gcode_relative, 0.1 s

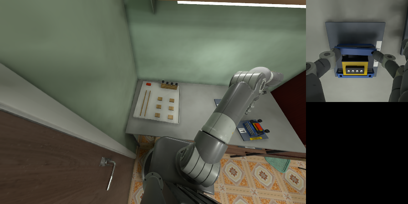R 631 -433 93, 0 0 -100, -99 -16 0, 67, tips 0 -46 176, 30 97 176, 0 44 178, -30 107 171. Base. Camera 7 173 834, 52 13 -85, 24 -97 0

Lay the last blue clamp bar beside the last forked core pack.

G91 G1 X-0.7 Y-0.2 Z0.0 A0.0 B0.0 C0.3 S52.1
